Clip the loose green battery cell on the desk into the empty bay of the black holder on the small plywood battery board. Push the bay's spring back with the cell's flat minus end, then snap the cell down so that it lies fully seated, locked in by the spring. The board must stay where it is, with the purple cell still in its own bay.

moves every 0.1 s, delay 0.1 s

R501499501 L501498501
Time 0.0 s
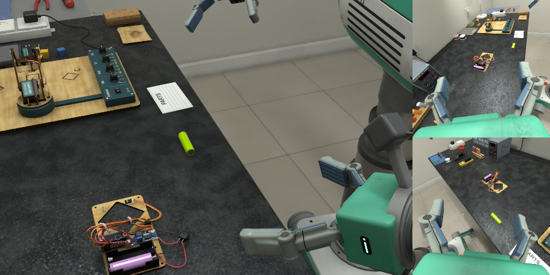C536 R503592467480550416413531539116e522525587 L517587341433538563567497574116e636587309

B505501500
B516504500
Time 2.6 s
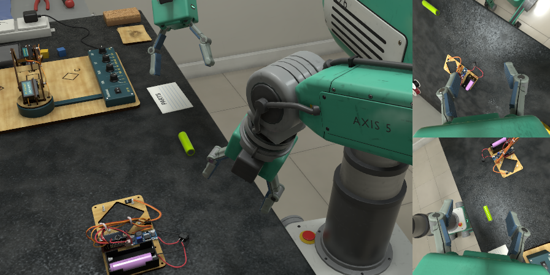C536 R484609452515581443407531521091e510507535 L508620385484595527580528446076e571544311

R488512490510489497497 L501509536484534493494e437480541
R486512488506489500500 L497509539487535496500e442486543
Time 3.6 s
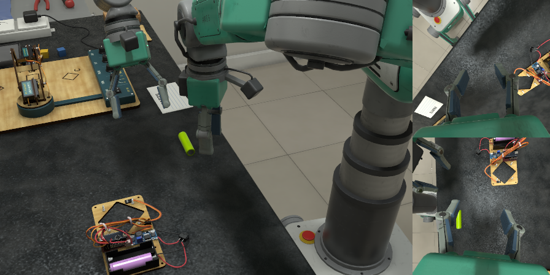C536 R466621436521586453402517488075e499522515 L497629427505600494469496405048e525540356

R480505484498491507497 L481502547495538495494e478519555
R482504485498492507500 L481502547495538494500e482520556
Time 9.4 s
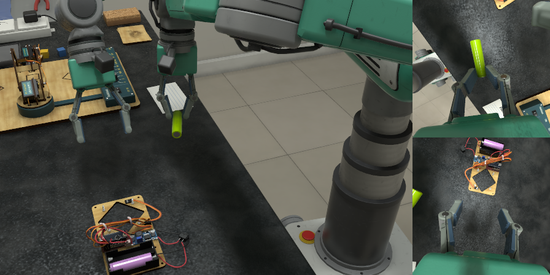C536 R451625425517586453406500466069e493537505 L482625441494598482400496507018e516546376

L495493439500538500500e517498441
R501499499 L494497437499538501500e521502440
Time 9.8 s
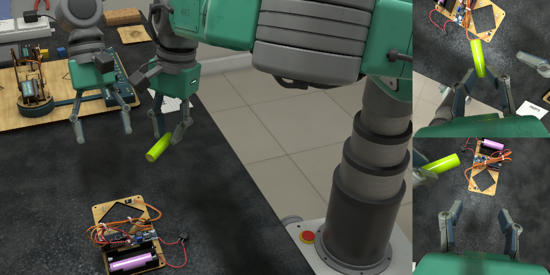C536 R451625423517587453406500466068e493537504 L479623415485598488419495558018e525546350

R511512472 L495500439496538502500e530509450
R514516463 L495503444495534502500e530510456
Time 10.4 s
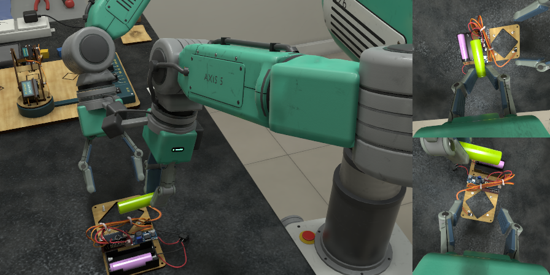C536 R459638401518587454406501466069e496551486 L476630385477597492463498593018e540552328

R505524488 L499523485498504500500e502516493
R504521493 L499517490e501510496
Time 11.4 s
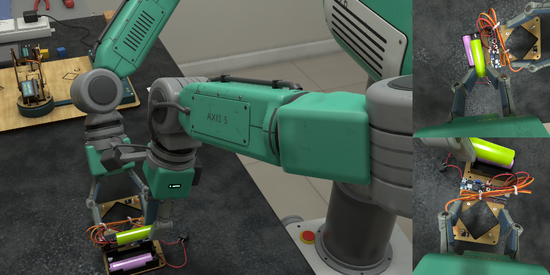C536 R460650397518586453406501466069e496563482 L476638381476597492467500594018e541556326

hold
hold
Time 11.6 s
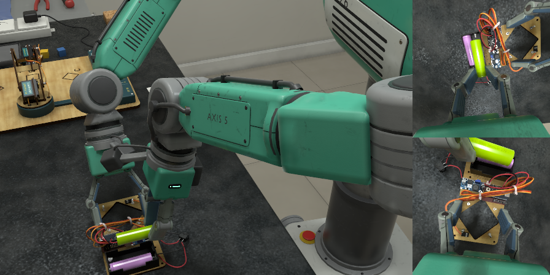C536 R460650397518586453406500466069e496563482 L476638381476597492467500594018e541556326

hold
R501513501500500500490
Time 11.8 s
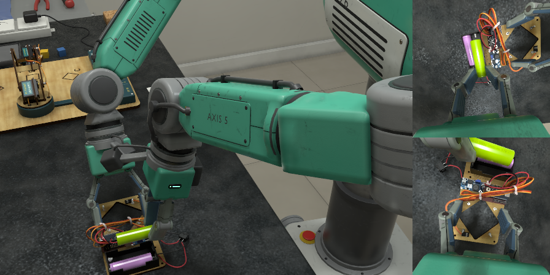C536 R461649397517586453406500466068e497562482 L476638381476597492467500594018e541556326

R501513501500500500490
R501513501501500500509
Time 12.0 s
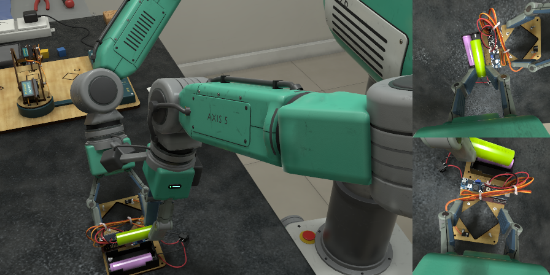C536 R460650397518586452406500466068e496563482 L476638381476597492467500594018e541556326

hold
hold
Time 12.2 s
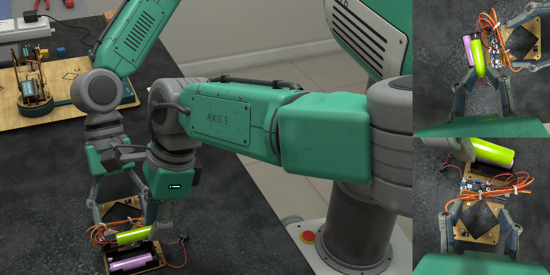C536 R460649397518586453406500466068e496563482 L476638381476597492467500594018e541557326

hold
hold
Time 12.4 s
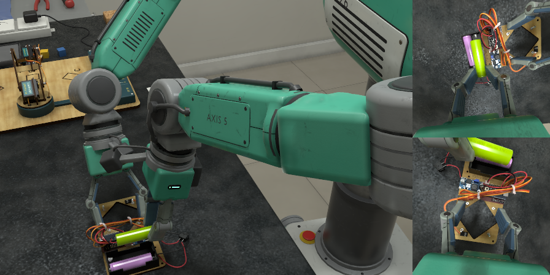C536 R460650396517586453406500466065e496563481 L476638380477597492467500594018e541557326

hold
hold
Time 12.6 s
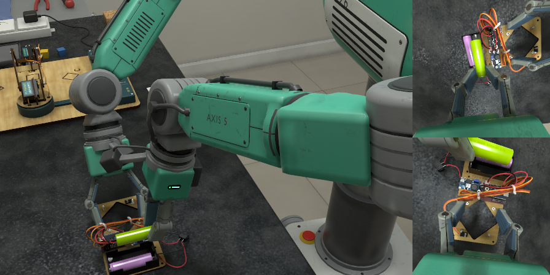C536 R460650396517586453406500466065e496563481 L476638380476597492467500594018e541556326

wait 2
L499500501
hold
L499500501
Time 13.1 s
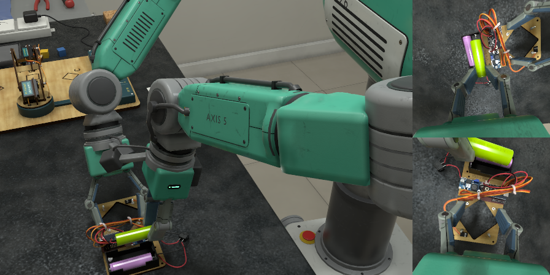C536 R460650396517586453406500466065e496563481 L476638381476597492467500594018e541556326

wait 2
L499500501501499499500
L498500501501499496500
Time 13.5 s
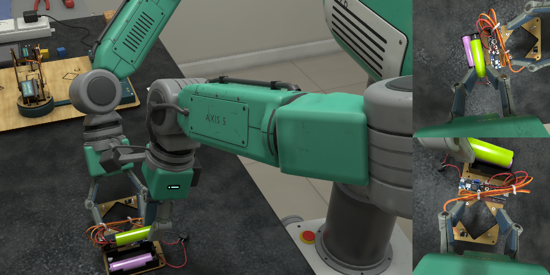C536 R460650396517586453406500466065e496563482 L476638381476597492467500594018e541557326

L498501500502500493500
L498501500503500491500
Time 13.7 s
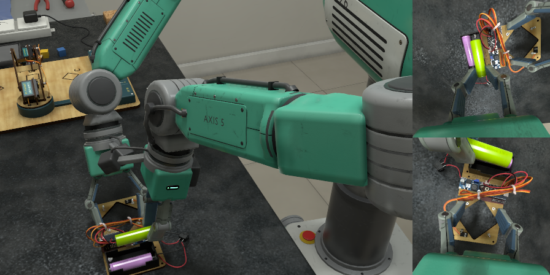C536 R460650396517586453406500466065e496563482 L475639381479597493466500594018e540557326

L497502499504499489500
L496502499504499487500
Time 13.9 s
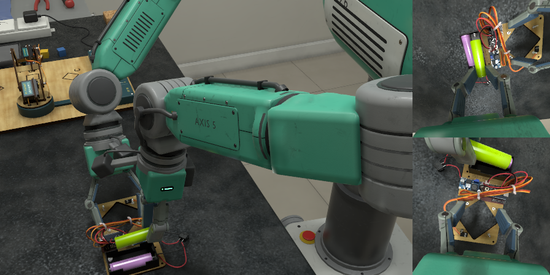C536 R460650396517586453406500466065e496563482 L475639381485599495466500594018e539557327

L497502499504499488500
L498502500503499490500
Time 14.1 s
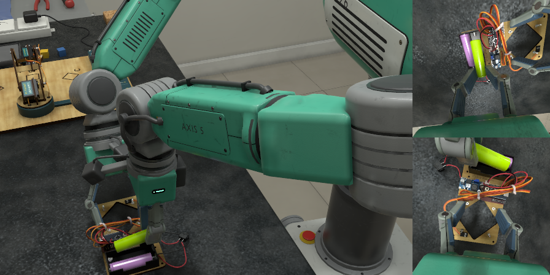C536 R460650396517586453406500466065e496563482 L474640380494600498465500594018e537558329

L498504500502499494500
L497506500501500496500
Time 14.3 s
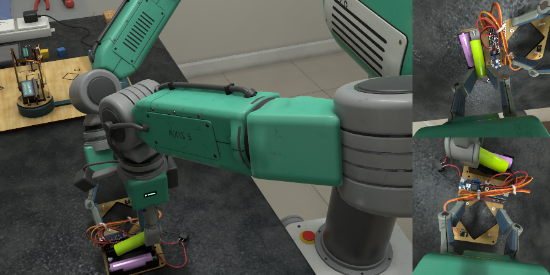C536 R460650396517586453406500466065e496563482 L474640380502600500465500594018e536559330

L496507499e496511502
L495505498e497510501
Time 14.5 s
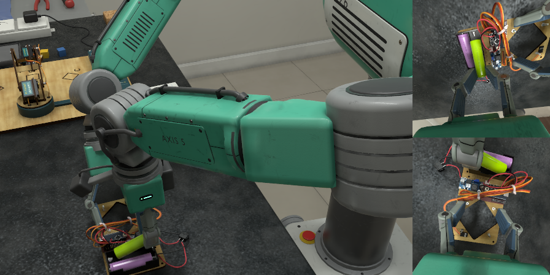C536 R460650396517586453406500466065e496563482 L474642380505600501464501593018e535561331

L495504498500500501500e498506501
L494502499500500502500
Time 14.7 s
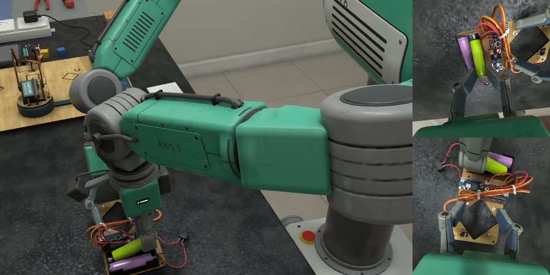C536 R460650396517586453406500466065e496563482 L472643379505600501465501594018e534563331

L494502499499500503500
R503513502 L494502498499500504500
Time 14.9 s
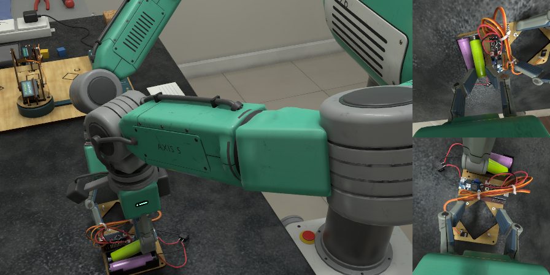C536 R460650396517586453406500466065e496563481 L472644379504600501465500594018e534563331

L495503499498500506500
L496504499497500508500
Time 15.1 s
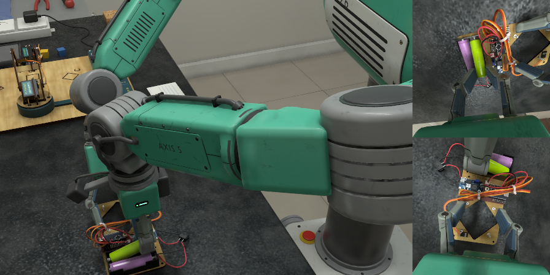C536 R460650396517586453406500466065e496563481 L472644379503600501465500593018e534563331

L496504499497500507500
L496503499498500506500
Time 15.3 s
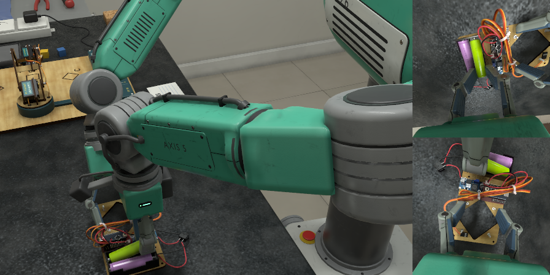C536 R460650396517586453406500466065e496563481 L472645379498600499464501593018e535562331

R503513502501500500500
hold
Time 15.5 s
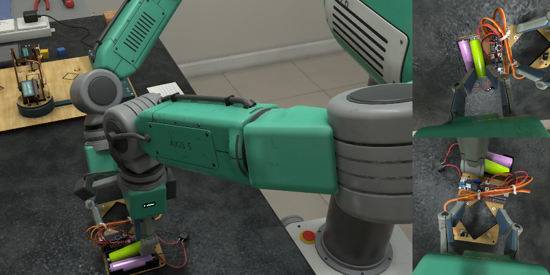C536 R460650396517586453406500466065e496563481 L472645379495600497465501593018e535562330

hold
L497500500
